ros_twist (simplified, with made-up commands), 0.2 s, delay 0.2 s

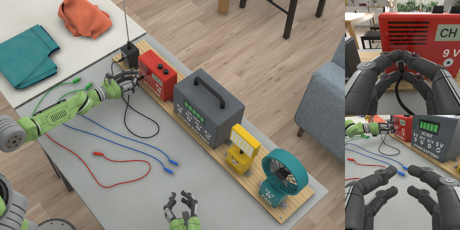R 518 -305 134, 49 83 -27, 86 -51 0, 15, tips 18 -15 146, 18 16 147, -18 15 147, -18 -16 147. L 739 225 82, 99 -7 -11, -7 -100 -1, 0, tips 18 3 147, 18 -6 149, -18 -9 148, -18 7 146. Base. Camera 182 -676 1331, 36 44 -82, 77 -64 0

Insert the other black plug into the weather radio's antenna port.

right_twist: {linear: {x: 0.000, y: 0.000, z: 0.000}, angular: {x: 0.00, y: 0.00, z: 0.00}}
right_gripper: {position: 0.015}
right_thumb: {thumb_x: 0.000, thumb_y: 0.000, thumb_z: 0.000}
right_index: {index_x: 0.000, index_y: 0.000, index_z: 0.000}
right_middle: {middle_x: 0.000, middle_y: 0.000, middle_z: 0.000}
right_ring: {ring_x: 0.000, ring_y: 0.000, ring_z: 0.000}
left_twist: {linear: {x: -0.002, y: 0.001, z: 0.001}, angular: {x: 0.00, y: 0.00, z: 0.00}}
left_gripper: {position: 0.010}
left_thumb: {thumb_x: 0.000, thumb_y: 0.121, thumb_z: 0.044}
left_index: {index_x: 0.000, index_y: -0.158, index_z: 0.063}
left_middle: {middle_x: 0.000, middle_y: -0.147, middle_z: 0.061}
left_ring: {ring_x: 0.000, ring_y: 0.140, ring_z: 0.060}
cmd_vel: {linear: {x: 0.000, y: 0.000}, angular: {z: 0.00}}
